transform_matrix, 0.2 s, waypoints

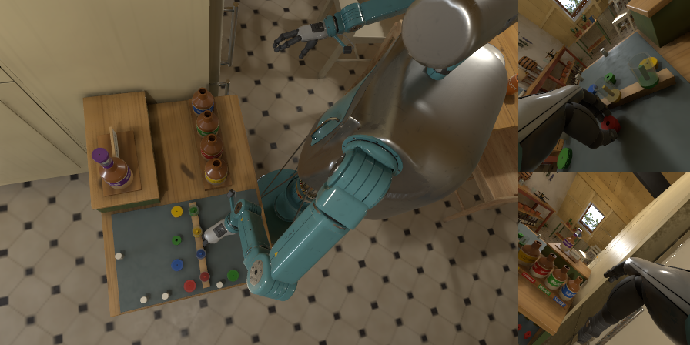R 354 -201 311, 33 34 -88, 62 63 48, 96, tips 15 -12 123, 21 106 124, 4 106 125. L 221 415 39, 0 0 -100, -36 -93 0, 23, tips 15 -27 124, 24 -66 126, 7 -65 125. Base. Camera 165 535 1194, 4 -33 -94, -83 -54 15
right matrix: -0.713 0.618 0.333 0.354 0.702 0.625 0.342 -0.201 0.003 0.477 -0.879 0.311; gripper: 0.096; thumb: 0.015 -0.012 0.123; index: 0.021 0.106 0.124; middle: 0.004 0.106 0.125
left matrix: 0.931 -0.364 -0.004 0.221 -0.364 -0.931 0.002 0.415 -0.005 0.000 -1.000 0.039; gripper: 0.023; thumb: 0.015 -0.027 0.124; index: 0.024 -0.066 0.126; middle: 0.007 -0.065 0.125
base: 0.000 0.000 0.000

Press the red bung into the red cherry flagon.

left matrix: 0.926 -0.376 -0.004 0.215 -0.376 -0.926 0.002 0.400 -0.005 0.000 -1.000 0.055; gripper: 0.008; thumb: 0.017 -0.047 0.118; index: 0.022 -0.054 0.123; middle: 0.006 -0.057 0.122
